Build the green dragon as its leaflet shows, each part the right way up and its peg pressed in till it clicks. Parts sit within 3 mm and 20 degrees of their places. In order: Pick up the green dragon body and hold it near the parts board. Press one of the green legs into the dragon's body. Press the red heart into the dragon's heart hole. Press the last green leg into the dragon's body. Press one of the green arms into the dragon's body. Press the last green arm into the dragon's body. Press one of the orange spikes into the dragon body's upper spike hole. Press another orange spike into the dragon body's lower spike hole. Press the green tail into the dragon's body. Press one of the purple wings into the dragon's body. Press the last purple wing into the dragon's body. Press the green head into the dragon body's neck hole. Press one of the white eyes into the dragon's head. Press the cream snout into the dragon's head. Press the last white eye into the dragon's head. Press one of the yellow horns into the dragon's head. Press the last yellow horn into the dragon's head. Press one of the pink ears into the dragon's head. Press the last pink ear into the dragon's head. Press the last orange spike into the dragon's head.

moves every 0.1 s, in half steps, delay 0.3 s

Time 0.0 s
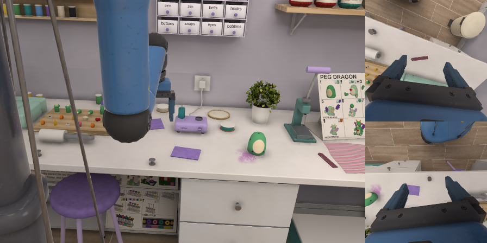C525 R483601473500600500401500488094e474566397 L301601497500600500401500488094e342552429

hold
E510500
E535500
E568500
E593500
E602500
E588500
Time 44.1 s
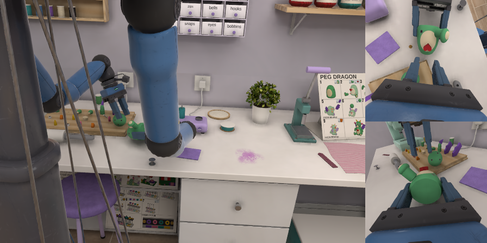C525 R462643537418528550551496586071e492598435 L442631548538590480441508420035e397589483

R491478505522504479500 L395494565531532508500
R489482505521502475500 L395496563531530510500
R488486503519500473500 L395500561530528512500
R488488503519500471500 L395502559530528516500
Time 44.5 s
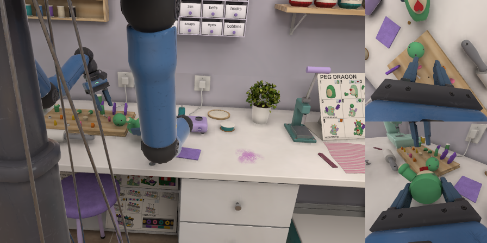C525 R461637538424531557552478582071e490599429 L420628562533594493422523442040e390587488

R486490504518500470500 L395502559530530518500
R488488503518500468500 L394504557531534522500
R488486501520498467500 L392506558531534526500
R490484503522498467500 L392510558532532528500
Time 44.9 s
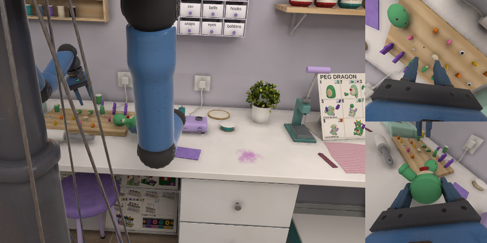C525 R458635539432538562545455577071e488600425 L397628576524597509409525467040e383585491

R494482503522500467500 L394514557530528529500
R496482500522500467500 L402522553527520523500
R498480502521500471500 L413526545524512517500
R498482502516500480500 L433522532520506512500
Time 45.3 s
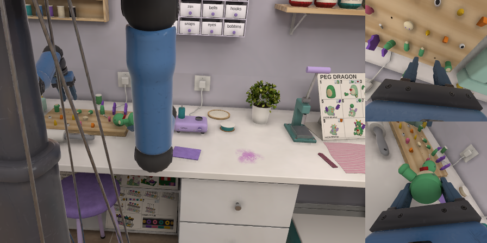C525 R456632540443545568530434569071e486601421 L373630589510596527401511496040e377583494

R500488500510500487500 L460516521513502506500
R500492498 L483508510
hold
R502498500502500500500
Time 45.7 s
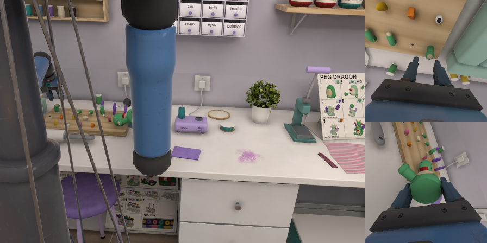C525 R456629541452546574516421559071e486601417 L356635598502591541400500506040e371582495

hold
hold
hold
hold
